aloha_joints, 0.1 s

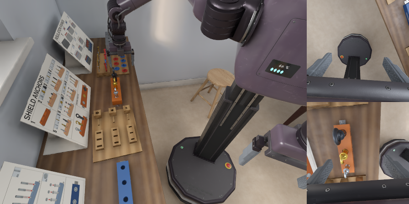R joints 77 142 -112 88 -61 11 1, -53 -663 189, 0 0 -100, -58 81 0, 110. L joints 152 -1 -131 115 -27 42 -154, 375 -19 385, 0 0 -100, 0 -100 0, 110. Torso joints 823. Base. Camera 593 -226 730, -63 -22 -75, -39 92 5
[2.661, -0.016, -2.293, 2.001, -0.474, 0.741, -2.682, 1.00, 1.351, 2.485, -1.952, 1.530, -1.056, 0.195, 0.010, 1.00, 0.823, 0.000, 0.000, 0.000]

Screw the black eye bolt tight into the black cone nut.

done
